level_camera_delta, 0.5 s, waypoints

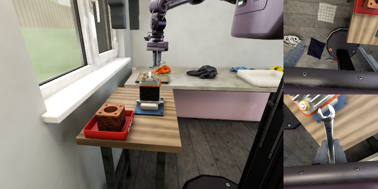R 82 170 829, -1 100 0, -81 -1 59, 13. L -24 -16 292, 0 100 0, 14 0 99, 110. Base. Camera 383, -1 40 92, 100 2 0

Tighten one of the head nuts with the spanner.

R524517487500482499487 L499500500 B500500500
